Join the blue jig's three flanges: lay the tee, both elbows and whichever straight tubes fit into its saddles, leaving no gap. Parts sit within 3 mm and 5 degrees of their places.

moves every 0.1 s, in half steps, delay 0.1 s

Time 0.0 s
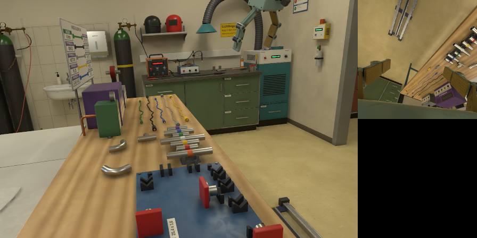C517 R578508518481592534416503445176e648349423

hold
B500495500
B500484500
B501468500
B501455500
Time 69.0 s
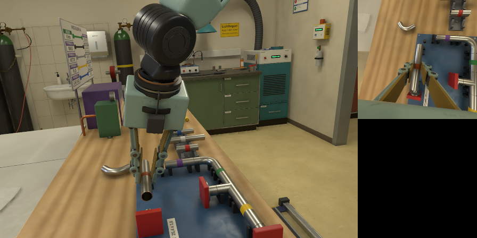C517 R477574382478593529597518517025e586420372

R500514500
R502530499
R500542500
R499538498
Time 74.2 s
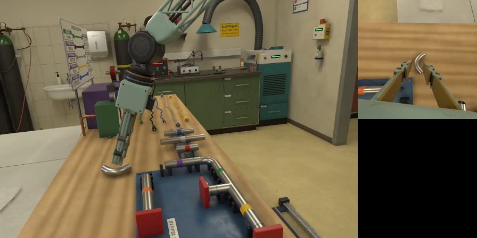C517 R449583426466594500499500600044e572436411

R487536500
R488532499
R493518499
R496510500
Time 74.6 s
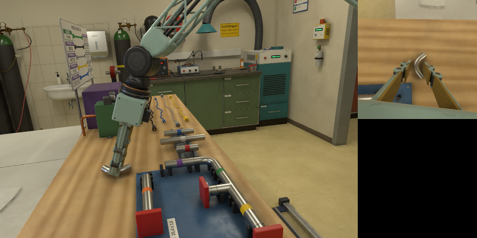C517 R446591426466594500499500600044e568440411

R497502499
hold
hold
hold
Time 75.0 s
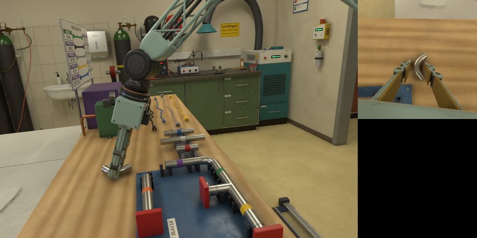C517 R445591426465594500499500600044e568441411

R500500500500500500460
R500500500500500500460
R500500500500500500460
R500500500500500500460
hold
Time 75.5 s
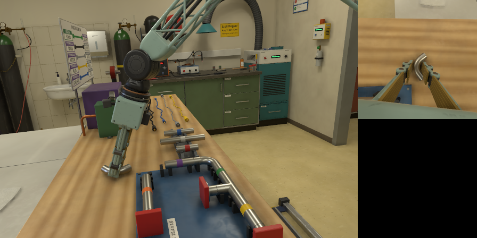C517 R445591426465594500499500600031e568441411

hold
R500496500
R502472499499502503500
R504446498498508505500
R510434497496520506500
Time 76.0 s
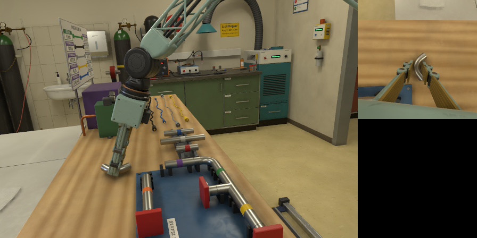C517 R445588426464593500500500600030e569439411

R514448493492530506500
R516462492489536505500
R518470491489538505500
R518478491487538504500
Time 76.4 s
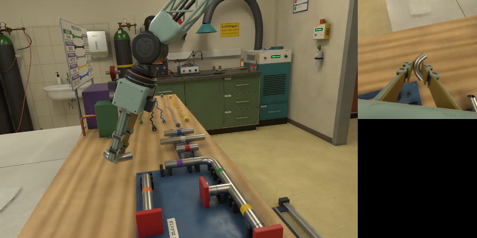C517 R448578424459591503521507597030e576431409

R518482491486538503500
R518482491485538501500
R518486491487536500500
R518488491487536500500
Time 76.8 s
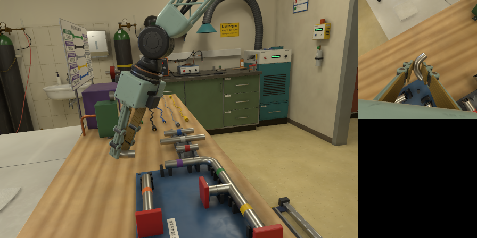C517 R452574422458591505547517587030e580426406

R518488491486538498500
R517492489487538495500
R515494490487536495500
R518494491488536495500
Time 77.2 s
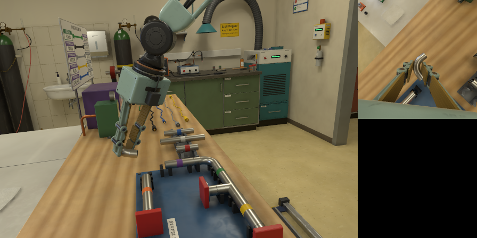C517 R456572421461592507568524569030e582423404

R518494491488538493500
R518494491488538493500
R516496492489538492500
R516496492491538491500
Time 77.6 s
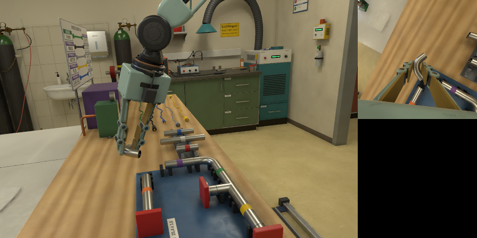C517 R459571419466594508585527546030e583422402

R516498492493538490500
R518498491494538487500
R518500491496538487500
R516500492498538487500
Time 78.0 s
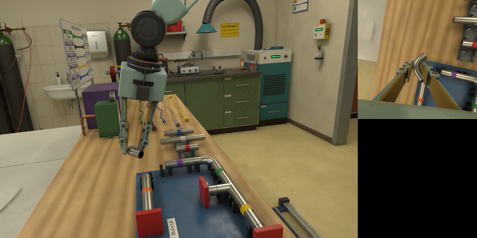C517 R463570417476596511596522519030e582423400

R516502492500538487500
R514500493502538486500
R516502492504538485500
R516502492506538486500
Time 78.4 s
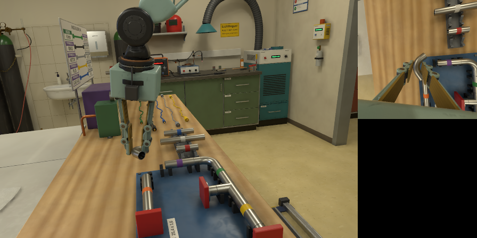C517 R466570416488598515599513491030e578427397

R514504493508536485500
R514504493508536485500
R514506493510536484500
R513508491513536485500
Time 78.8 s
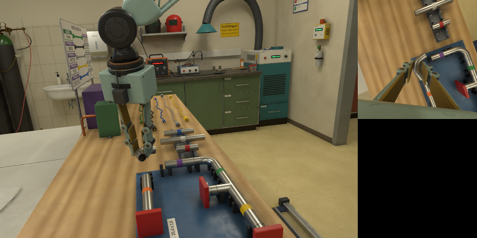C517 R470571414505597522593504463030e571435393

R512508492515534486500
R511512495513528487500
R509510496511520490500
R505510497505512493500
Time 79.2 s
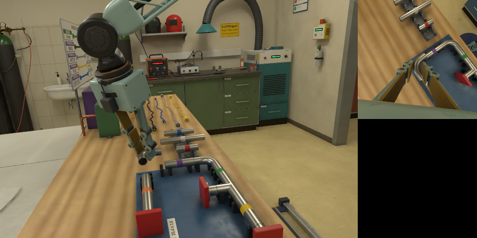C517 R472573413518594528583500445030e564443390

R502506499503506496500
hold
R500500500
hold
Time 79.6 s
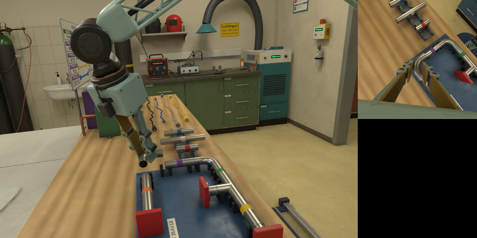C517 R473574413521594528582500442030e562445389

hold
R501514502
R503530501
R503542501
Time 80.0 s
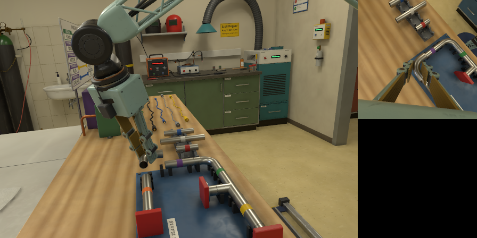C517 R473576413520594528582500443030e562445389

R502542499
R502532499
R503522496
R503510496
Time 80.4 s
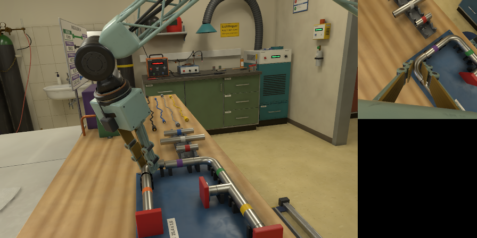C517 R473584413521593529582499442030e560449389

R501506497
R502502499
hold
R500502500
hold
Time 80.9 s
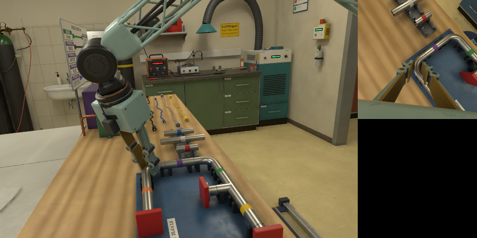C517 R474585412520594529582500443030e560449389

R500502500500500500511
hold
hold
hold
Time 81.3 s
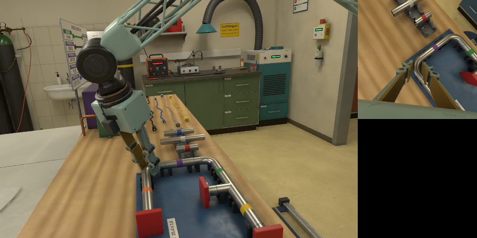C517 R474585412520594529582500443037e560449389

R499496498
R495478494
R491456487
R491430482
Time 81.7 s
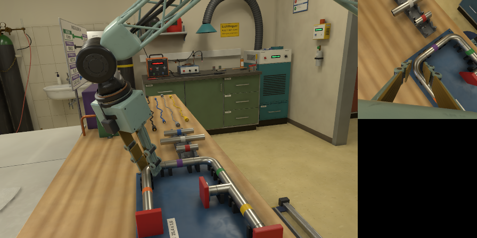C517 R473584412520594529582500443042e560449389

R492416479
R505408482
R515408486
R529410490
